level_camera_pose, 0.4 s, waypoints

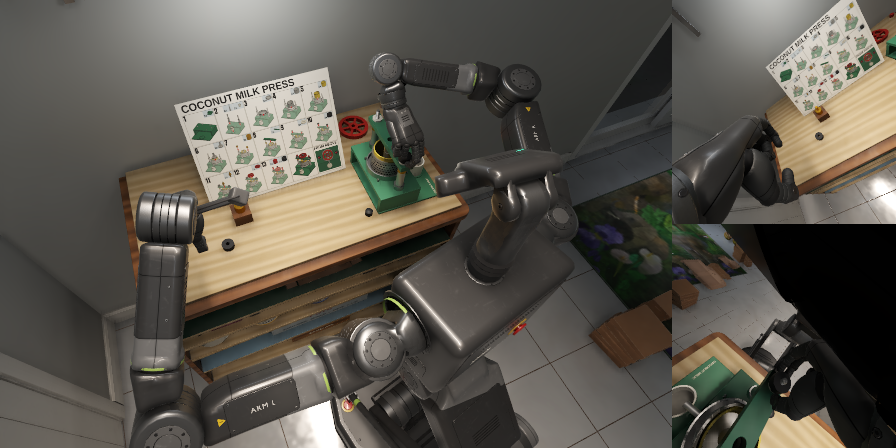R 185 765 722, 0 100 0, 52 0 -85, 32, tips 15 23 124, 24 70 125, 7 71 125, -10 40 66, -21 39 59. L -252 658 416, 0 100 0, 41 -1 -91, 21, tips 17 -22 107, 17 -72 108, 6 -43 74, -10 -40 66, -22 -39 60. Base. Camera 977, 1 83 55, 100 -1 0
R546691431500600500552500415032t500500500i500500500m500500500r500500500l500500500 L437664354500600500541499409021t500500500i500500500m500500500r500500500l500500500 B500500500

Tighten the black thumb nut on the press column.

R547691431500600500509500400014t501505500i500497500m500494500 L437664354500600499541499409021
